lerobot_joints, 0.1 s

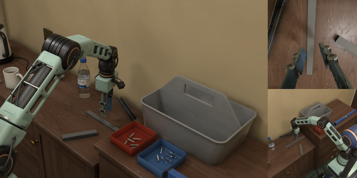R joints -10 51 13 69 -10 59 -85, 632 195 92, 3 5 -100, -95 -30 -4, 38. Torso joints 332. Camera -204 -720 922, 64 58 -50, 69 -73 4
{"j1.pos": -9.7, "j2.pos": 50.9, "j3.pos": 13.2, "j4.pos": 68.7, "j5.pos": -9.5, "j6.pos": 59.3, "j7.pos": -85.1, "grip.pos": 28, "t1.pos": 331.5}

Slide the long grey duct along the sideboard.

{"j1.pos": -10.2, "j2.pos": 56.2, "j3.pos": 10.7, "j4.pos": 57.9, "j5.pos": -7.4, "j6.pos": 61.7, "j7.pos": -76.7, "grip.pos": 28, "t1.pos": 331.5}
